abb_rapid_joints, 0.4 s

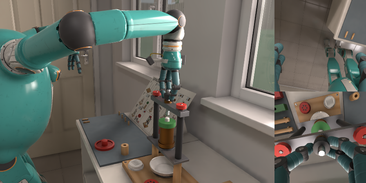R joints 77 104 -61 86 -75 95 113, 399 -554 312, -1 0 -100, 34 94 0, 19, tips 0 -18 144, 12 21 146, -12 16 146. L joints 87 80 -57 127 -75 95 -22, 358 234 287, 0 0 -100, 0 -100 0, 126, tips 0 75 145, 12 -74 147, -12 -74 147. Torso joints 473. Base. Camera -101 -1084 521, 55 79 -27, 82 -57 1
T_ROB_R: MoveAbsJ [76.8,103.5,-61.4,85.6,-74.8,94.6,113.4], vmax, fine, tool0;
T_ROB_R: g_MoveTo 19.4;
T_ROB_R: Set_thumb [0.0,-18.2,144.5];
T_ROB_R: Set_index [11.5,20.5,146.4];
T_ROB_R: Set_middle [-11.5,16.1,146.4];
T_ROB_L: MoveAbsJ [86.9,80.2,-56.7,126.7,-75.2,94.8,-21.8], vmax, fine, tool0;
T_ROB_L: g_MoveTo 126.1;
T_ROB_L: Set_thumb [0.0,75.1,145.4];
T_ROB_L: Set_index [11.5,-74.1,146.5];
T_ROB_L: Set_middle [-11.5,-74.1,146.5];
Set_torso [472.8];
Set_base [0.0,0.0,0.0];

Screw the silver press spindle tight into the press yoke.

T_ROB_R: MoveAbsJ [80.0,104.3,-65.5,86.2,-73.9,94.1,162.9], vmax, fine, tool0;
T_ROB_R: g_MoveTo 4.5;
T_ROB_R: Set_thumb [0.0,0.9,136.0];
T_ROB_R: Set_index [11.5,5.2,141.2];
T_ROB_R: Set_middle [-11.5,1.9,141.0];
T_ROB_L: MoveAbsJ [87.0,80.4,-56.6,126.9,-75.1,94.8,-21.8], vmax, fine, tool0;
Set_base [-0.1,0.1,0.0];
